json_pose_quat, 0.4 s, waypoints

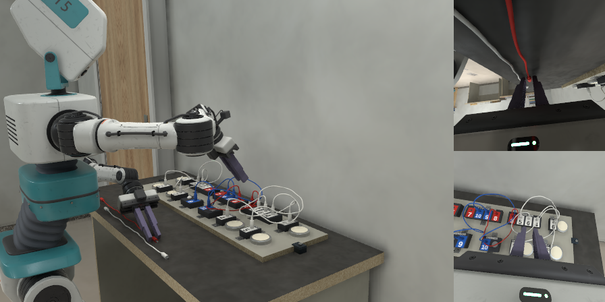R 554 -234 180, 58 -1 -82, 0 -100 2, 18. L 277 -136 17, -3 -82 -57, 100 -4 -1, 19. Base. Camera -234 -1322 554, 55 81 -21, 82 -56 -3
{"right": {"position": [0.554, -0.234, 0.180], "rotation": [0.008, 0.953, 0.001, 0.303], "gripper": 0.018}, "left": {"position": [0.277, -0.136, 0.017], "rotation": [0.320, 0.636, 0.616, -0.337], "gripper": 0.019}, "base": [0.000, 0.000, 0.000]}

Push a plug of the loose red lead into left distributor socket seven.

{"right": {"position": [0.554, -0.235, 0.180]}, "left": {"position": [0.277, -0.136, 0.016], "rotation": [0.320, 0.635, 0.616, -0.337], "gripper": 0.000}}
